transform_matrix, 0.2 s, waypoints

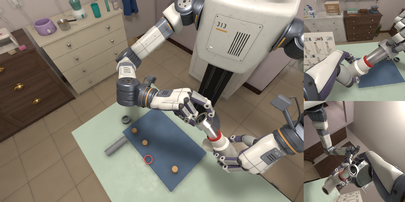R 499 47 1163, 1 85 -52, -34 49 80, 40, tips 15 19 124, 24 74 125, 6 75 125, -10 43 56, -22 42 51. L 501 147 1077, -16 -53 -83, -99 5 15, 44, tips 11 -17 124, 25 -76 126, 5 -78 126, -10 -42 56, -22 -41 51. Base. Camera 720 55 1529, -44 -35 -83, -57 82 -4
right matrix: -0.940 -0.340 0.009 0.499 -0.170 0.494 0.853 0.047 -0.295 0.800 -0.522 1.163; gripper: 0.040; thumb: 0.015 0.019 0.124; index: 0.024 0.074 0.125; middle: 0.006 0.075 0.125; ring: -0.010 0.043 0.056; little: -0.022 0.042 0.051
left matrix: 0.041 -0.987 -0.157 0.501 -0.846 0.050 -0.531 0.147 0.532 0.154 -0.833 1.077; gripper: 0.044; thumb: 0.011 -0.017 0.124; index: 0.025 -0.076 0.126; middle: 0.005 -0.078 0.126; ring: -0.010 -0.042 0.056; little: -0.022 -0.041 0.051
base: 0.000 0.000 0.000

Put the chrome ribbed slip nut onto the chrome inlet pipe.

right matrix: -0.940 -0.340 0.011 0.499 -0.169 0.494 0.853 0.050 -0.295 0.800 -0.522 1.163; gripper: 0.026; thumb: 0.019 0.058 0.110; index: 0.021 0.054 0.120; middle: 0.005 0.054 0.118
left matrix: 0.040 -0.987 -0.157 0.501 -0.846 0.050 -0.531 0.147 0.532 0.154 -0.833 1.077; gripper: 0.029; thumb: 0.017 -0.057 0.110; index: 0.023 -0.056 0.121; middle: 0.005 -0.056 0.119; ring: -0.010 -0.043 0.056; little: -0.021 -0.041 0.051
